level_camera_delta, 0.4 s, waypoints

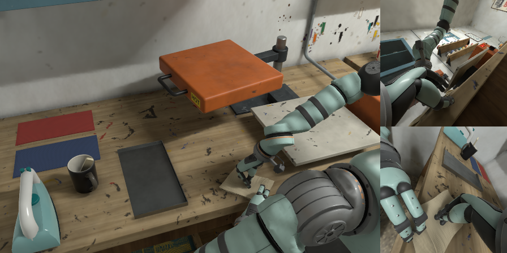R 174 817 764, 17 98 -3, -96 17 20, 0, tips 12 45 103, 21 38 104, 3 39 105. L 213 824 712, 38 50 78, -21 87 -45, 22, tips 13 -22 104, 18 -57 105, 4 -56 105. Camera 832, -1 61 79, 100 1 0

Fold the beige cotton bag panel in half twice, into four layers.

R500500500500500501500t502510496i496492497m501497499 L500487501500500502500t500500500i500501500m500500500
